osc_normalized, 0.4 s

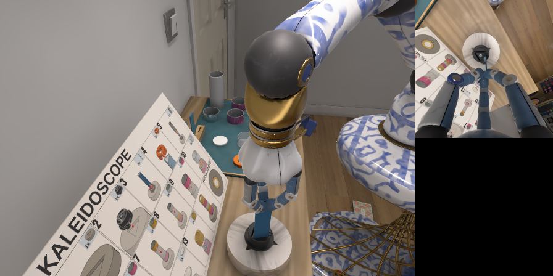R 264 518 994, 0 -6 -100, -70 72 -4, 0, tips 0 -9 147, 6 4 147, -7 4 146. Base. Camera 158 806 1364, 49 -63 -61, -81 -58 -5

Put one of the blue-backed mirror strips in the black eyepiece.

[-0.001, 0.003, -0.062, 0.000, 0.000, 0.000, 0.97, 0.000, 0.000, 0.000, 0.007, -0.001, 0.000, -0.007, -0.001, 0.000, 0.000, 0.000, 0.000]
